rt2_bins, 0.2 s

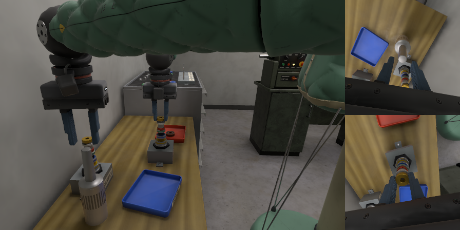R 664 342 163, 0 0 -100, -97 -25 0, 26. L 710 656 219, 0 -1 -100, 91 42 0, 36. Camera 402 959 414, 31 -89 -34, -94 -34 1

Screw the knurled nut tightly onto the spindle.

0 128 128 128 128 128 119 172 128 128 128 128 128 128 172
